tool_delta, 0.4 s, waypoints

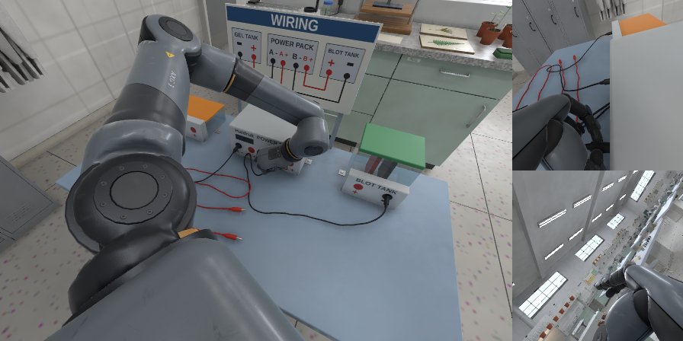R 375 -1 191, 8 -12 99, 99 -12 -10, 96, tips 17 -13 122, 29 106 123, 6 107 125, -18 107 121. L 45 528 483, 7 95 30, 100 -6 -4, 1, tips 16 -33 107, 25 -56 109, 6 -45 63, -14 -43 56. Base. Head 49 49. Camera 568, 0 75 66, 100 0 0

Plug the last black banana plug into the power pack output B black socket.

R500500500 L510508503498508495499t502489495i499510494m500500501r500501500 B500500500 E499500
